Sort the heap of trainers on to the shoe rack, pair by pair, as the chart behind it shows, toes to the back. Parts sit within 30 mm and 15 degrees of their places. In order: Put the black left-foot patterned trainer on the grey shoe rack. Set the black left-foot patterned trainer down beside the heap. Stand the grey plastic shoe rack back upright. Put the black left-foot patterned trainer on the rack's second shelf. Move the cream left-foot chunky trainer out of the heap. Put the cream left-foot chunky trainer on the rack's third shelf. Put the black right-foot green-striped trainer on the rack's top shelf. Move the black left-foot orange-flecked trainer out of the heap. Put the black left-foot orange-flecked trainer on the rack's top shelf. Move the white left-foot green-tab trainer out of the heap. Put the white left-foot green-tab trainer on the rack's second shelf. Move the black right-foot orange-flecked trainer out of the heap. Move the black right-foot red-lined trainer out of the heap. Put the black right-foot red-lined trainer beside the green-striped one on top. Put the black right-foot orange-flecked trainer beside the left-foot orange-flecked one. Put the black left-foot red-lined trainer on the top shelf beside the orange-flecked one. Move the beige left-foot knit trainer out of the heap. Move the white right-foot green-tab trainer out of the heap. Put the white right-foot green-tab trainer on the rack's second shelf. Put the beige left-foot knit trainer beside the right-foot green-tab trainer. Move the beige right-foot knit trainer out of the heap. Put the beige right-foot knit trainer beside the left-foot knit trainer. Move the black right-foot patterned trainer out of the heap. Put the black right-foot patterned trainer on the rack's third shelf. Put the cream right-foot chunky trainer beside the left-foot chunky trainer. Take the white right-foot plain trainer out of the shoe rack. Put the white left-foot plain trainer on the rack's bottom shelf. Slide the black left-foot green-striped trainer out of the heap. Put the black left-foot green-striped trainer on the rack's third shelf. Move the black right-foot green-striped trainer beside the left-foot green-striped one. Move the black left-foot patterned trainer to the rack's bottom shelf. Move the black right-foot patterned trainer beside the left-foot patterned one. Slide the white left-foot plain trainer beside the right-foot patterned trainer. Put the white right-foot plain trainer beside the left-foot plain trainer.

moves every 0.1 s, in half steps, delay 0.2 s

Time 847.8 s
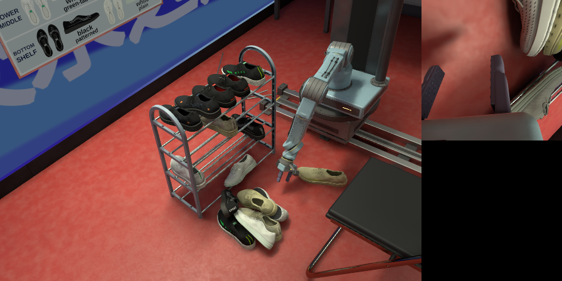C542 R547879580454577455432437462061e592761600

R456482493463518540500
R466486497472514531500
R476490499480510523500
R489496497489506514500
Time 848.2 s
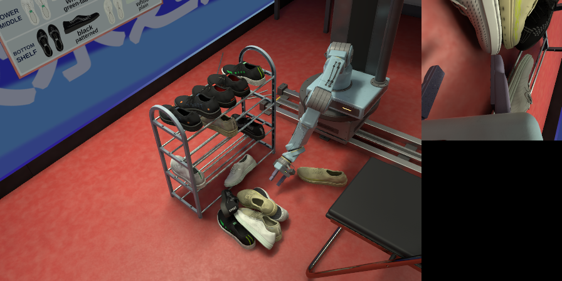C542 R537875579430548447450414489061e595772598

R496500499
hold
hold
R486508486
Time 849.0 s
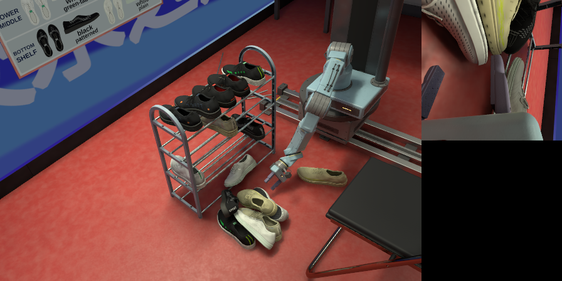C542 R532876575426541447455411495061e594777599

R473514479
R477512483
R479514484500498500490
R490514490
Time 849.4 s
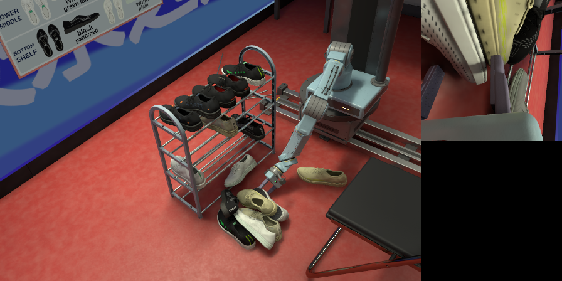C542 R524880569426541447455411495061e591783601

R500512497500500500474
R506510500
R506508500
hold
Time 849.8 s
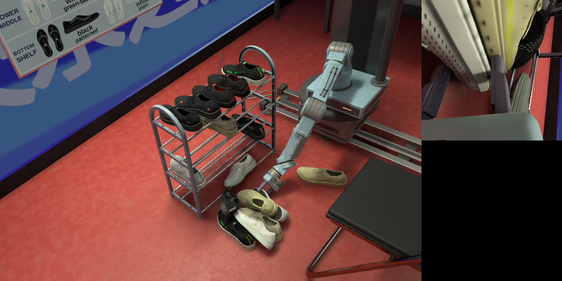C542 R523883568426541447455411494049e591786602

R500500497500500500490
R500500497500500500490
R504496504499500499490
R514492517
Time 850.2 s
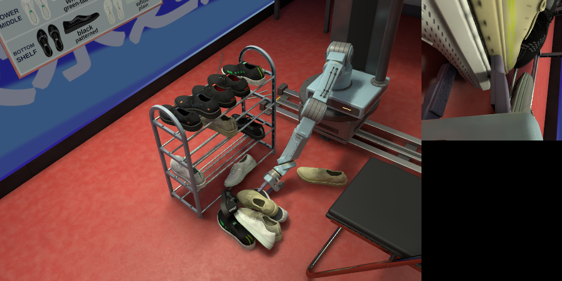C542 R523884568426541447455411494045e591787602

R523490528497506500500e511484491
R533492538497512500500e523488486
R538494544499514501500
R538496547499516501500
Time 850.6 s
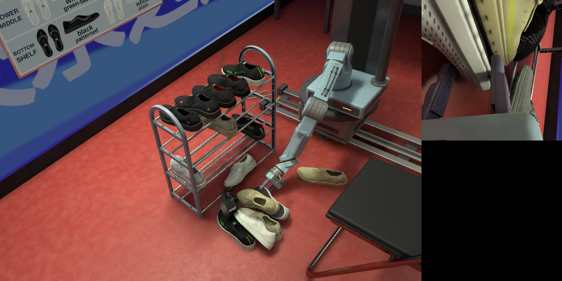C542 R528882574424541450454411495045e594784600

R535500544497516500500
R530500538497514500500
R521498527499510499500
R510498513
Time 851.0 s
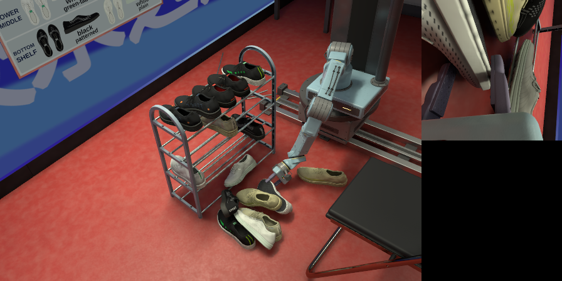C542 R536882583419541459455411501045e598782598

hold
hold
R499498499
hold
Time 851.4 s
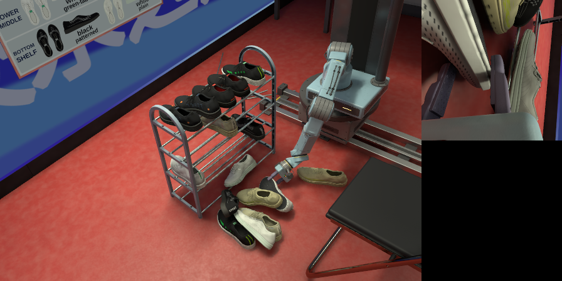C542 R537882585418542460454411501045e598782597

R499498499499502501516
hold
hold
hold
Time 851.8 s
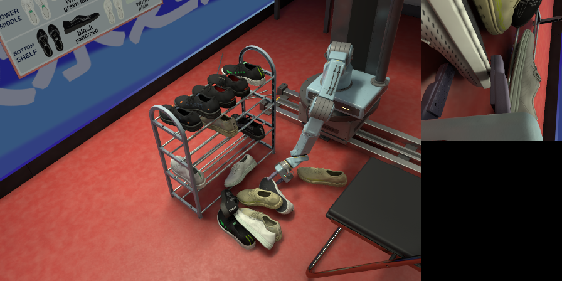C542 R537882585418541461455411502057e598782597

hold
R500500500
R500496500
R507486504
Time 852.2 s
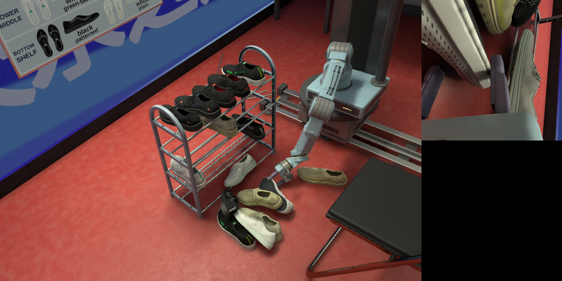C542 R537882585418541461455411502061e598782597

R520474511
R535462518
R545456523
R545456520
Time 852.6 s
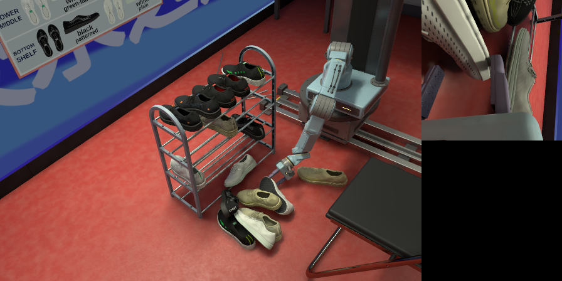C542 R541877587418541461455411502061e600777596

R535464518
R523478511
R507490504
R500498500
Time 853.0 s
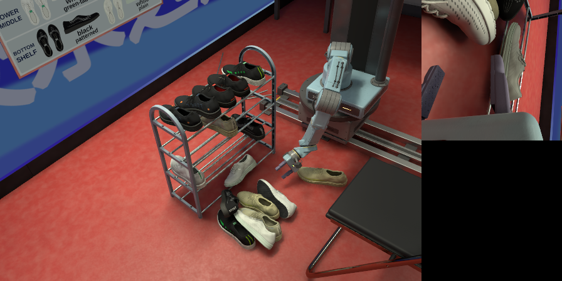C542 R549869591418541461454411502061e605769594

hold
R500500500500500500511
R496502493504496496500
R490502482511494489500
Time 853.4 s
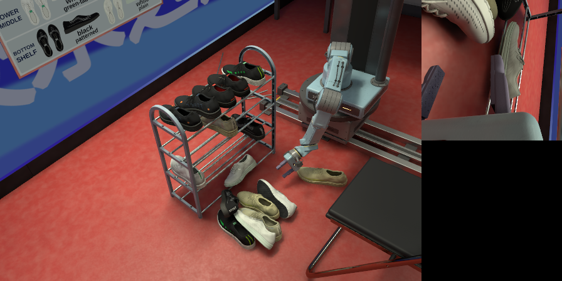C542 R549869591418541461455411502061e605769594

R483502469521492479500e479454510
R480504458530488470500e475440514
R477504452534484466500e453434527
R476504453534484466500e438442537
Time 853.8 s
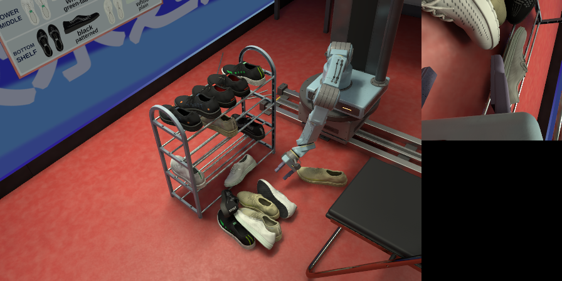C542 R546869586425554462445417490072e602764595

R476502456532486467500e442458535
R479502459530486470500e460476526
R483502463527488470500e489490509
R486502469523490475500e508504494
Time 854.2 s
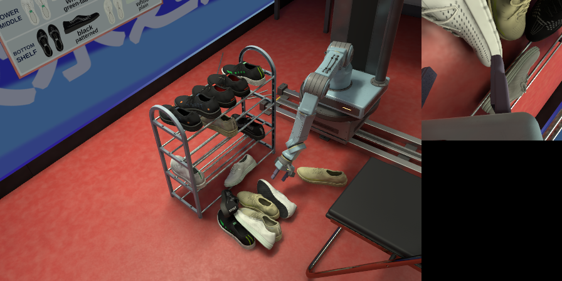C542 R540870575447580472429440462072e590751603

R490500473518492482500e516510490
R494502486511496489500e510510493
hold
R500500500501498499500
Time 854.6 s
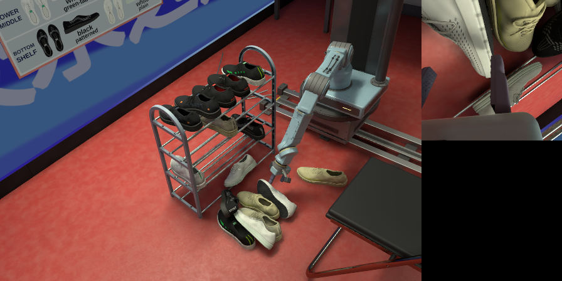C542 R538870569461590481424457451072e592753601

hold
R500500500500500500500
R500502500
R492516494
R483534489501500501500
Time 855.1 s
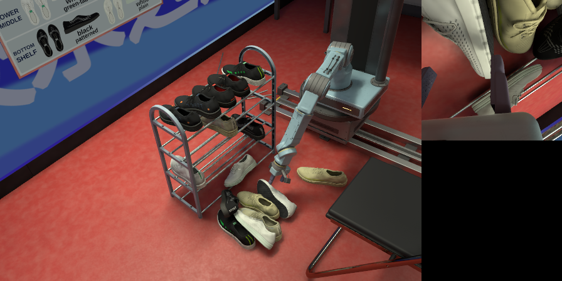C542 R538870569462590481424458450072e592753601

R480546486
R480548486
R480544492
R484536493
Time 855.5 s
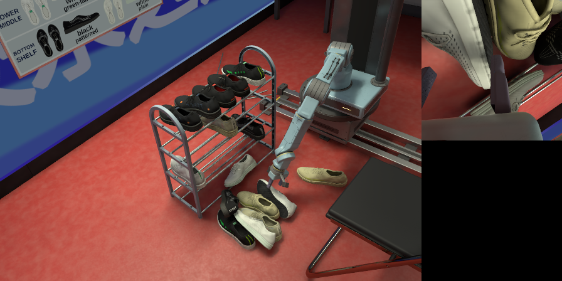C542 R535876567461590482425458450072e592761600

R486530494
R487528496500500500494
R496520499
R501510501500500500482
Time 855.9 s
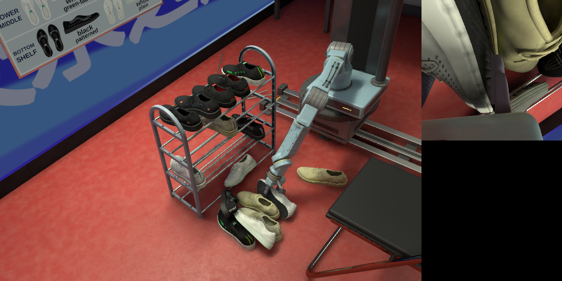C542 R531885565461590482425458450072e591773600

R504502501
R503502500
hold
hold
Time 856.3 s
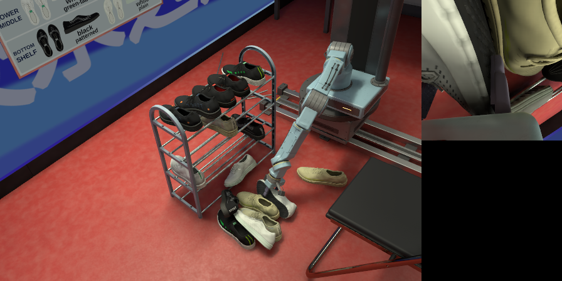C542 R531887566462591482424458450062e591774600

hold
R500500500499500501490
R500500500499500501490
R503492500500500500490
